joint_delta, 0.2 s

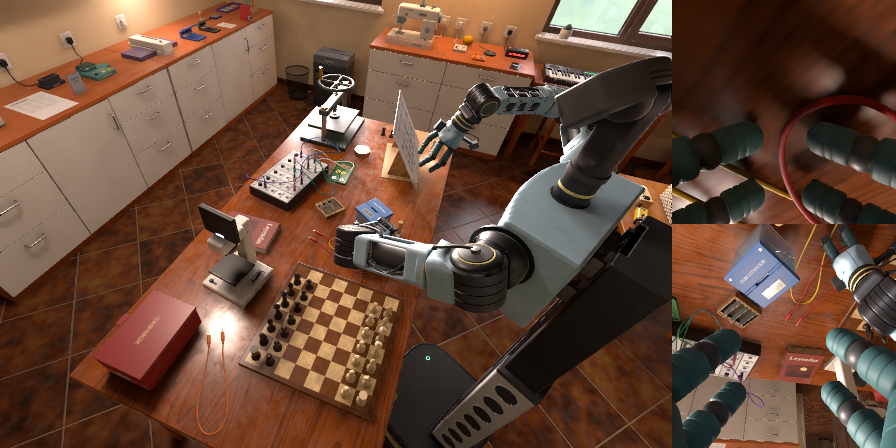R joints 108 63 -94 128 94 -70 -66, 440 -138 1147, 32 30 -90, -68 73 0, 48, tips 19 -32 131, 19 32 131, -19 32 131, -19 -32 131. L joints 67 14 -117 78 -121 50 157, 451 36 757, 19 -5 -98, 27 96 0, 20, tips 19 18 109, 19 -18 109, -19 -18 109, -19 18 109. Torso joints 781. Base. Camera -9 654 1734, 50 -48 -72, -65 -76 5

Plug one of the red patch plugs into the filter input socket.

R500499500499500500499500 L498499499498498498501493t500496501i500504501m500505500r500495500
